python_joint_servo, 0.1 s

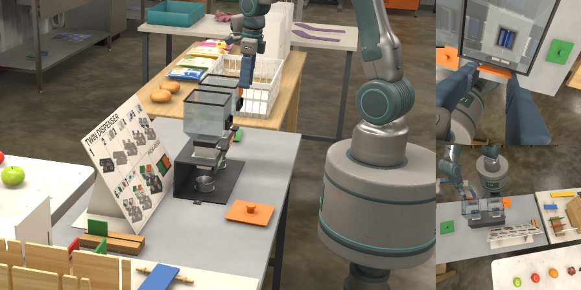R joints 19 16 111 1 52 151, 489 -156 310, 4 0 -100, 17 -99 0, 53. Torso joints 203. Base. Camera -145 1697 888, 34 -86 -38, -92 -38 4
arm.servo_j([0.335, 0.274, 1.930, 0.019, 0.900, 2.628])
arm.gripper.move(0.053)
torso.move(0.203)
base.move(0.000, 0.000, 0.000)

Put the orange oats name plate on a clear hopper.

arm.servo_j([0.335, 0.275, 1.932, 0.019, 0.897, 2.628])
arm.gripper.move(0.044)
